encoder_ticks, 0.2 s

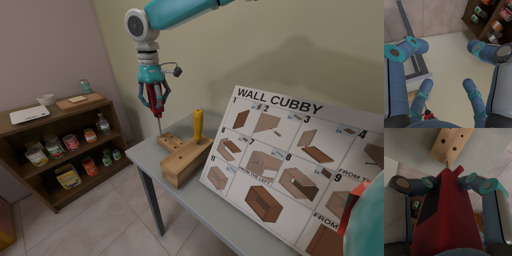R joints 84 37 -94 60 101 -71 -47, 580 -222 183, 1 -1 -100, 9 100 -1, 35, tips 0 -26 122, 23 0 123, 0 23 123, -25 0 123. L joints 37 68 -55 120 44 -53 -49, 465 273 163, 53 -24 -82, 42 91 1, 64, tips 0 39 123, 39 0 123, 0 -39 123, -39 0 123. Torso joints 581. Base. Head -37 34. Camera 147 -53 374, 67 -50 -55, -60 -80 0
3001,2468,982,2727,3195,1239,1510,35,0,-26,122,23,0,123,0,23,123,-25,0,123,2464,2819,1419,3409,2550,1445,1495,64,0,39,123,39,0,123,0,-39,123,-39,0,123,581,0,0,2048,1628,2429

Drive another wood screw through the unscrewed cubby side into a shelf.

3020,2488,991,2754,3197,1218,1522,20,0,2,106,-14,-1,96,0,-14,97,13,-1,98,2463,2821,1420,3411,2549,1446,1496,65,0,39,123,39,0,123,0,-39,123,-39,0,123,581,0,0,2048,1628,2430
